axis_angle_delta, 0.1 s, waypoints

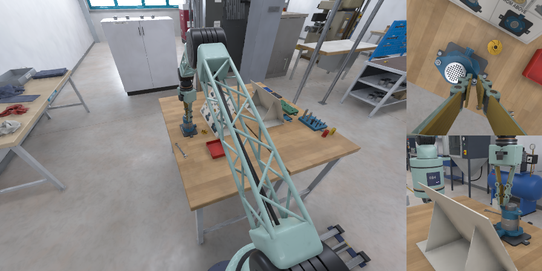R 1031 -48 156, 0 0 -100, -94 -34 0, 12. Camera 59 182 858, 70 -25 -66, -34 -94 0

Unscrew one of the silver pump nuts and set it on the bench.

position: 0.0 0.0 0.9; rotation: 0.24 -0.23 -0.94 0.4; gripper: 0.9
